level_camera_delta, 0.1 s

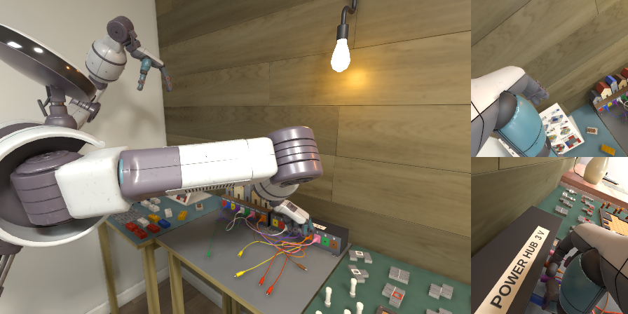R 257 534 879, 18 97 14, 76 -5 -65, 0, tips 23 45 133, 30 69 136, 9 56 78. L -358 -78 1108, 0 100 0, -69 0 -73, 119, tips 21 14 152, 30 -130 154, 6 -130 154. Base. Camera 570, 0 22 98, 100 2 0

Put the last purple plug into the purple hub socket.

R502502504502500499500t504513493i500487492m500499501 L501501501500500500500 B500500500
